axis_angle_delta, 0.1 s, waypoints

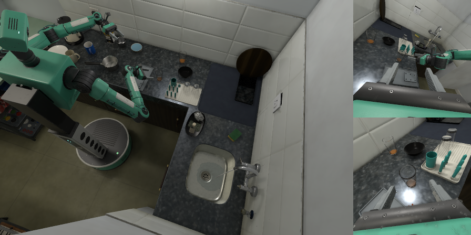R 497 -456 985, 53 -63 -57, -77 -64 0, 86. L 647 -175 1173, -32 -89 -34, -93 22 30, 68. Base. Camera -412 -870 2223, 42 7 -91, 24 -97 4

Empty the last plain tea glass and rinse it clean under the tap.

right position: 0.5 -0.3 -3.0; rotation: 0.33 0.09 0.94 0.5
left position: -0.1 0.0 0.0; rotation: 0.77 -0.63 0.12 0.8
base: 0.0 0.0 0.0
